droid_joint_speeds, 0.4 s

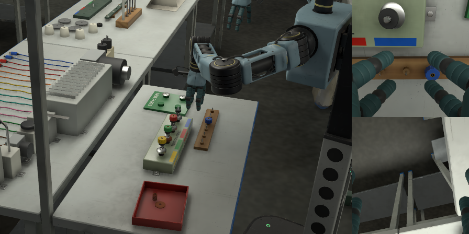R joints 112 55 -94 111 -73 98 148, 426 -205 285, 0 0 -100, 0 100 0, 112, tips 19 -66 131, 19 66 131, -19 66 131, -19 -66 131. L joints 73 69 -82 125 -100 87 -19, 389 250 112, 0 0 -100, 27 -96 0, 34, tips 19 25 131, 19 -25 131, -19 -24 131, -19 24 131. Torso joints 750. Base. Camera -331 1830 981, 40 -79 -47, -88 -48 6

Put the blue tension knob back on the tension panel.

[-0.01, 0.00, 0.00, 0.00, -0.01, -0.01, 0.00, 0.00, 0.000, 0.000, 0.000, 0.000, 0.000, 0.000, 0.000, 0.000, 0.000, 0.000, 0.000, 0.000, -0.16, -0.21, -0.27, 0.23, -0.38, -0.13, 0.50, 0.69, 0.000, 0.000, 0.000, 0.000, 0.000, 0.000, 0.000, -0.002, 0.000, 0.000, 0.003, 0.000, 0.003, 0.000, 0.000, 0.000]
